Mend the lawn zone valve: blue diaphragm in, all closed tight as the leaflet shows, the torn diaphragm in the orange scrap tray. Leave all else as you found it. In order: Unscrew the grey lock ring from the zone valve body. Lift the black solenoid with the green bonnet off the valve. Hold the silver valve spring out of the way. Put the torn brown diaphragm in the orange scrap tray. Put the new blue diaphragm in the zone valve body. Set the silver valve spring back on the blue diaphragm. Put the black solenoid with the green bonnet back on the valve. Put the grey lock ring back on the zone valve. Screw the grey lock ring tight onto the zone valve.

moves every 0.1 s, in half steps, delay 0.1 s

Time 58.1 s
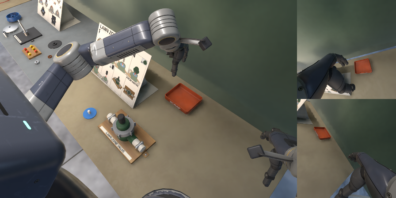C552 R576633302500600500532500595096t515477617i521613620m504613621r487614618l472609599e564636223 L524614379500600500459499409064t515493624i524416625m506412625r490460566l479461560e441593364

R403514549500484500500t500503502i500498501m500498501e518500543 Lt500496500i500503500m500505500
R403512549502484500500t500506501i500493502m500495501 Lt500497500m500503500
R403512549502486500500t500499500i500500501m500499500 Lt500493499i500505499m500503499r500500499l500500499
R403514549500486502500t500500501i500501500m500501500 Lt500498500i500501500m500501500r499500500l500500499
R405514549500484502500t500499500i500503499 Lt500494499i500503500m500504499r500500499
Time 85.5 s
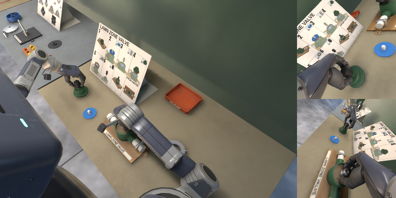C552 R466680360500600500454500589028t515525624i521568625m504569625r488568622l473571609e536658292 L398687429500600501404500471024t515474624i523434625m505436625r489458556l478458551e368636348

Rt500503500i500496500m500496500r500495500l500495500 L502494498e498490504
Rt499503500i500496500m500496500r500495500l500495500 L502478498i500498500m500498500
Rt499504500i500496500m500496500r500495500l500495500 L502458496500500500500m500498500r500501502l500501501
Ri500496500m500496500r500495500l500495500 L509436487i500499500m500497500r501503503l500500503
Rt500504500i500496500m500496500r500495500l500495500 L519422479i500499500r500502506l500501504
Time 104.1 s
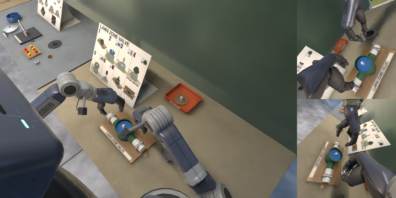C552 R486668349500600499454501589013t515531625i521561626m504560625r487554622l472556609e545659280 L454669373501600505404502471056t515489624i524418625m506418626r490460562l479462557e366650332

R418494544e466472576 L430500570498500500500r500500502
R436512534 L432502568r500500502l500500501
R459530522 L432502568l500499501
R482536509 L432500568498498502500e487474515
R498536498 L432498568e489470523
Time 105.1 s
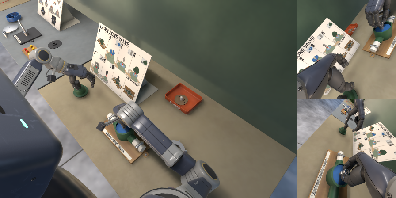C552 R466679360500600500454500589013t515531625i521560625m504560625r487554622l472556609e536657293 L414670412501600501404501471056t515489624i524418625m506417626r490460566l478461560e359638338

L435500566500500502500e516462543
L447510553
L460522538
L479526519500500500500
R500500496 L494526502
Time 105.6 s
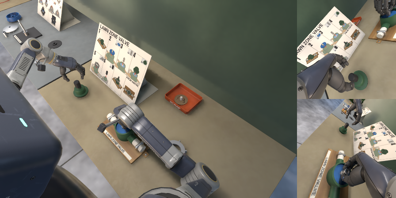C552 R466681360500600500454500589013t515531625i521560625m504559625r487554622l472556609e536658292 L398673428500600500404501471056t515489624i524418625m506417626r490460566l478461560e363630348

L502516496
hold
hold
R502498498t500506498i499496499m500498499 L500514498t500496500i500504500m500505500
Rt500502500i500499500m500499500 L502530498t500495500i500505500
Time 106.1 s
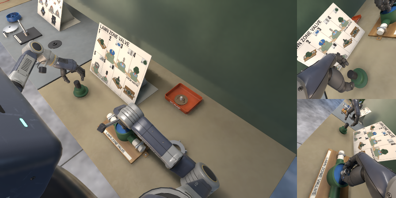C552 R466681360500600500454500589013t515531625i521560625m504560625r487554622l472556609e536658292 L398677429500600500404501471056t515489624i524418625m506417626r490460566l478461560e364631348

Rt500499500i500501500m500501500r500501500l500501500 L502536496i500505500m500506500
R502496498t500498500i500502500m500502500r500503500l500503500 L502534496t500496500i500505500m500506500
R500482496t500497500i500503500m500504500r500504500l500504500 L502528496t500496500i500505500m500506500
R502464496t500496500i500504500m500505500r500505500l500505500 L502518498t500496500i500505500m500506500
R506446496t500489500i500512500m500512500r500512500l500516500 L502508498t499496500i500505500m500506500
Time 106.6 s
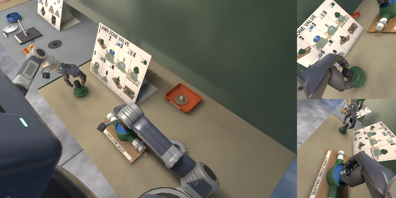C552 R466679360500600500454500589018t514529625i521563625m504562625r487557622l472559609e536657292 L398686429500600500404500471042t516483624i524426625m506426626r490460566l478461560e367635348

R516438491t501483499i500519500m500517500r500524500l500522500 L502502496t499496500i500505500m500506500
R541452478t501484499i500518500m500515500r500522500l500522500 Lt500496500i500505500m500506500
R566474464m500512500l501513499e538504464 Lt500495500i500505500m500506500
R570488462r500507499l501506499e537510452 Lt500495500i500505500m500506500
R560494469r500503500e526510455 Lt500495500i500505500m500501499
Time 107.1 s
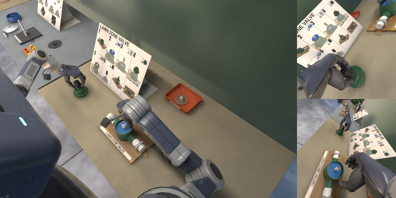C552 R475667356500600500454500589056t515511624i521583626m504581625r487582622l472585610e541655292 L398688429500600500404501471028t515477625i524433625m506435626r490460566l478461560e367635348

R543498478 Lt500499500i500505500
R527500485 Lt500497500i500501500m500503499
R513500489 Lt501489497i499504498m500508498r500500499l501500499
L500498498t502480495i498508497m500511497r500500497l501500497
Lt502477494i498510497m499511496
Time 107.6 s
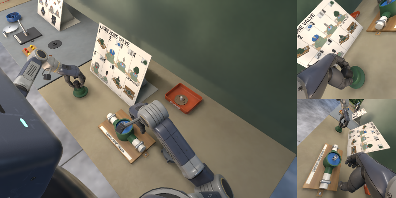C552 R485666351500600500454500589060t515509624i521584625m504584625r487585622l473586609e545657283 L398687428500600500404501471025t515476625i524436626m506436626r490460566l478461560e367635348

L502496498t501478494r500500497
L502492498r500500497l501500498
L502488498l501500498
L500482496t501479494r500500497l500500498
L500478496r500500497l500500498
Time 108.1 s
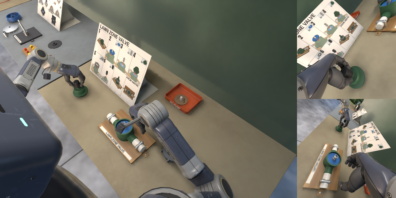C552 R485666351500600500454500589060t515509624i521584625m504584625r487585622l473586609e545657283 L398687429500600500404500471022t515474625i524437625m505437626r490460561l479461556e367635348

L502484498
L502492498t501477493i499511497m500512495r500499498l500499498
Lt502476492i498511496l500499498
hold
Lm500513494r499499499l500499499
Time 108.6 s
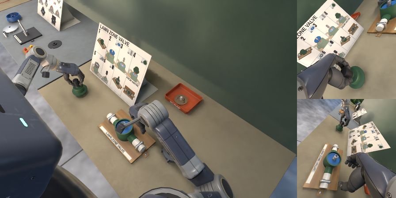C552 R485666351500600500454500589060t515509624i521584625m504584625r487585622l473586609e545657283 L398684429500600500404500471022t515474625i524437626m505437626r490460558l479460553e366634348

hold
R504500496t500497500i500503500m500504500r500503500l500504500 L502492496
R517504489500496500500t500488500i500512500m500512500r500512500l500508498 L502476496t501477492r500499499l500499499e494486504
R535510480500490500500t500485501i500518500m500520500r500516500l500513495 L500456496e488478505
R556516469500482500500t500476496i500524495m501524497r500525496l500518490 L502430496e486470507
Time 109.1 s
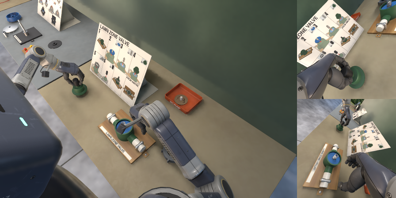C552 R487667351500600500453500588068t515506624i521589626m503589625r487589622l473591608e546658281 L398682429501600500404501471022t515474624i523437625m506438626r490459557l478459551e366633348

R572520462500478500500t500483495i500516494m501518496r500517496 L509414489
R582522458500474502500t500488495i499508496r500512496l499513492 L530424468
R586526455500474500500i500505496m500503498r500504498 L553448445
R584530457500474500500i500505497 L566470430
R576536460500476500500l499502498e501502444 L572480424e486522471
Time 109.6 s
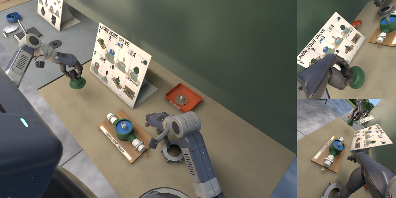C552 R504672342499600500438499578096t515482620i521608623m504613622r487613618l473607600e548662261 L402665424500600501404500471022t515474624i523437625m506438625r490458556l478458551e360630345

R560548469500482500500l499502498 L574486424e489520475
R543556478500488498500 L576488424e497520480
R523560487498492498500l499502498 L574488426e501520486
R508560494 L574488424e504516492
R500548498l499504497 L574486424e508514498
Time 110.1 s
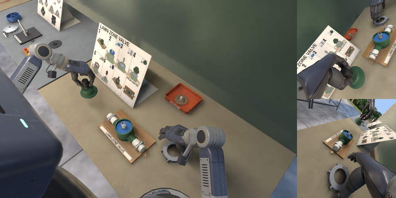C552 R520686334500600500425500566096t515481619i521613620m504613621r487614617l473607600e544665249 L424660403500600500404500471022t515474624i523437625m506438625r490458556l478458551e358636338

R500534498 L574486424500500500500e510510503
R502518496 L574486424t500477493r500499500e513506509
R500504498l500502498 L574488424e517504515
Rl500502498 L574486426e523502523
L574486424e530500530
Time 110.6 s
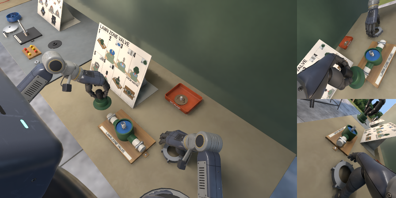C552 R521694334500600500425500566096t515481619i521613620m504613621r487614617l472608600e540667247 L443658384500600501404500471022t515474624i523437625m506438626r490458556l478458551e361639339

Rl499502498 L574486424e534496536
Rl499504497 L572492426e540496538
L561508439e537506526
L544528454e528518508
Rl499502498 L523542475e511526489
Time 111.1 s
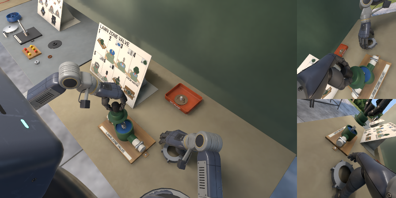C552 R521694334500600500425500566096t515481619i521613620m504613621r487614617l473607600e540667247 L464656364499600500404500471022t514474624i523437625m506438626r490457556l478458551e370638348

Rl499502498 L505546490e499528478
L498542498e495524476
L498534500e495518480
Rl500502498 L500526500
L500522498
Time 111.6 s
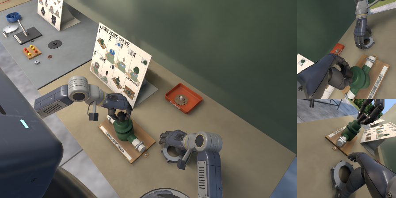C552 R520694334500600500425500566096t515481619i521613620m504613621r487614617l473607600e540667247 L467668360500600500404500471022t514474624i523437625m506438626r490457556l478458551e371645343

L498512498
Rl499502498 L498502498
R500500498
hold
L500500498
R502500500500494500500
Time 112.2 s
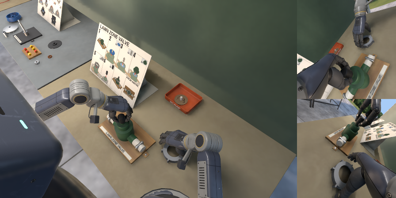C552 R521694334500600500425500566096t515481619i521613620m504613621r487614617l473605601e540667247 L467671360500600500404500471022t514475624i523438625m506438625r490457556l478458551e370646341

R502500504500486500500
R504498508500478500500
R506498508502476500500
R506498506502480500500
R502498504500486500500
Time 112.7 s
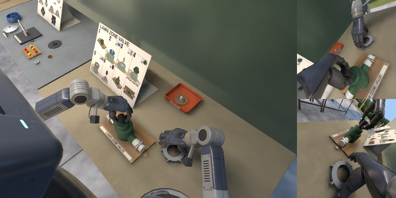C552 R522694336500600500415500553096t515481619i521613620m504613621r487614617l473605601e546664251 L467671360500600500404500471022t514475624i523438625m506438625r490457556l478458551e370646341

hold
R500500500
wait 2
R500502498t500505503i500495503m500497503r500496502l499501499 Lt501482496i499507498m500510496
R500506498m500496503r500495503 Lt500494499i500502500m500503499
R500510498t500504502i500498501m499500500 Lt500501500i500499500m500499500
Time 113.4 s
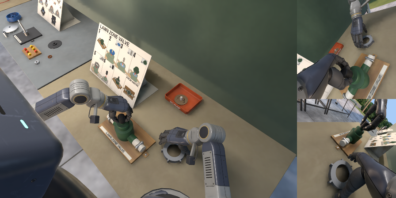C552 R522695337500600500413500549096t515481620i521613621m504613622r487613618l473605602e548663253 L467671360500600500404500471022t514475624i523438625m506438625r490457556l478458551e370646341

R500512498t500502501i500498501m500497501 L500496498t500502500i500498500m500498500
R498512498 L500486498t500503500i500497500m500497500
R498512498 L500472498t500503500i500496500m500496500
R500510498 L498456498t501510499i500488500m500486500r500501502l500502504
R500506498 L498446498t501514500i500482500m500481500r500502506l500501503
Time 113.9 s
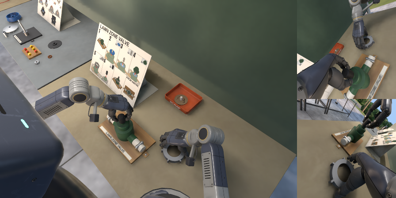C552 R522698337500600500413500549096t515485622i521608623m504608624r487609620l473603603e546664252 L467668360500600500404500471029t514479625i523434625m506435625r490457556l478458551e371645343

L500448498t501510500r500501504l501502506
L500460498t500505500r500501503l501500503
L500478498m501498500r500500502l500500503
L500492498l500500502
Lr500500502
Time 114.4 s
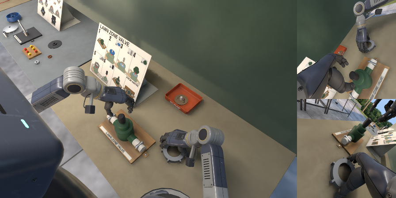C552 R522699337500600500413500549096t515485622i521608623m504608624r487609620l473603603e546664252 L467656360500600500404500471059t515491624i523416625m506416625r490459562l478460557e373640349

Lr500500502
Lr500500502l500500501
Lr500500502
hold
L498500498r500501501l501501501
hold
Lr500500501
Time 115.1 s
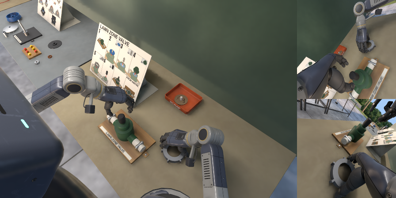C552 R522699337500600500413500549096t515485622i521608623m504608624r487609620l473603603e546664252 L467657360500600500404500471060t515491624i523416625m507416626r490460566l478461559e373640349

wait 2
R500500498t500510502i500490502m500492501r500492501l499495503 L482498507e484496493
Rt500513502i500487502m500488501r500488501 L463496518e469496480
R498500498r500489501l500495503 L439492529e456498466
Rt500502500i500501500l500496502 L424490538e452500457
Rt500510502i500496501m500499500r500498500l500496502 L414490545e451500453
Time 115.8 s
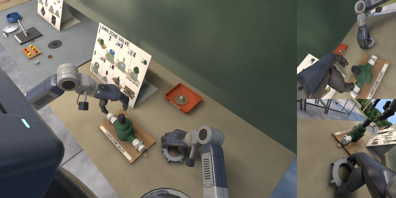C552 R522699337500600500413500549091t515492623i521599625m504598625r487600621l472598606e546664252 L460656364500600500404500471060t515491624i523416625m507416626r490460566l479461560e367639344

R500496498t500523503i500489502m500496501r500497501 L410490545e455498454
R500480498t500536501i500482502m500493500r500495501 L408490547e462494460
R500458500t500540500i499480502m500490500r501494501 L410490547e468492466
R500434500i499479502 L410490547e474490471
R500416498 L408490547e479488477
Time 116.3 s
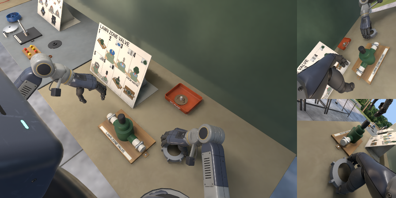C552 R522695337500600500413500550088t516495624i521599625m504598625r487600621l472594607e548663253 L436653377500600500404501471060t515491624i523416625m507416626r490460566l479461560e355639332

R498404498 L410490547e481484483
R494400500500498500500 L412490545e483482491
R482402505500494500500 L418490540e486482495
R467406512500492502500 L428492536
R447420521500488502500 L445494527
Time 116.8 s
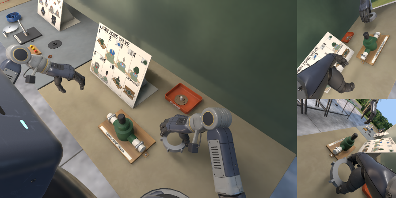C552 R520669338500600500412500548088t516495624i521599625m504598625r488600621l472594607e558654262 L411651390501600500404501471060t515491624i523416625m507416626r490460566l479461560e350635327

R431438528500484500500e516452581 L465494518
R420460534500480500500e503456586 L484496507
R412476537500478500500e487466587 L496498500
R408486537500478500500e475472585
R408488539500478502500e464472584
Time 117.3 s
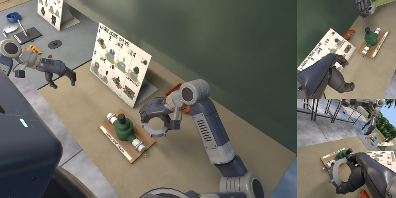C552 R503655345500600500406500535088t516495624i521599625m504598625r488600621l472594607e560642284 L403650395500600500404500471060t515491624i523416625m507416626r490460566l479461560e349633327

R408490539500478502500t499538499m501490500e458472580
R408492539502478502500e450472577
R410494537502478500500e444472571
R416500535502480500500e443476561
R441522521502486502500e458494534
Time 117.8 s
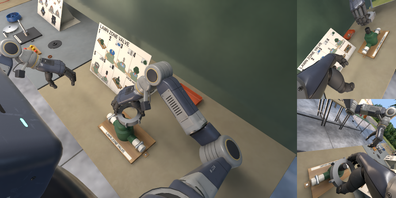C552 R475652357500600499401500512088t515495624i521599625m504599625r488600621l472594607e547634306 L402650395500600500404500471060t515491624i523416625m507416626r490460566l479461560e349633327

R470544510502492502500
R492554500
R500554498
R502546498
R502534498
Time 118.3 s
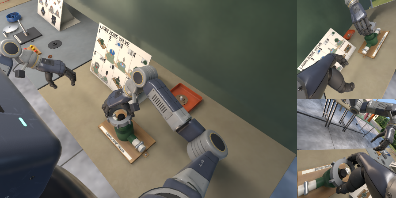C552 R466663361500600500400500504088t515495624i521599625m504599625r488600621l472594607e541637309 L403650395500600500404500471060t515491624i523416625m507416626r490460566l479461560e349633327

R502518496
hold
hold
hold
hold
hold
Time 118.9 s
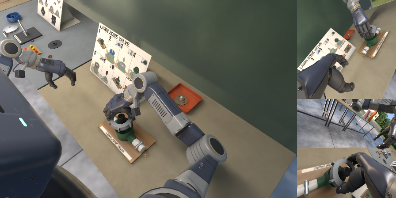C552 R466668361500600500400500505088t515495624i521599625m504599625r488600621l472594607e540640307 L402650395500600500404500471060t515491624i523416625m507416626r490460566l479461560e349633327

R502496498 L502498496
L504498496
hold
L502498496
Rt499537499m501489500r499493501
R500502496
R502516494
